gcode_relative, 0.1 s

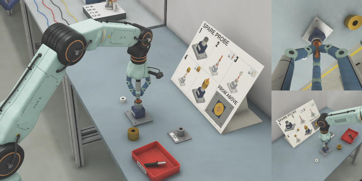R 449 340 116, -2 2 -100, -95 -32 2, 7, tips 0 -11 146, 11 6 146, -9 5 147. Camera 201 -1008 1066, 14 81 -56, 98 -19 -2

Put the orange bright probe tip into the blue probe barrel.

G91 G1 X0.0 Y0.0 Z0.0 A0.0 B0.0 C0.0 S10.8
M100 (thumb) 0.0 -1.9 0.1
M100 (index) 2.3 1.1 0.1
M100 (middle) -2.3 1.2 0.2
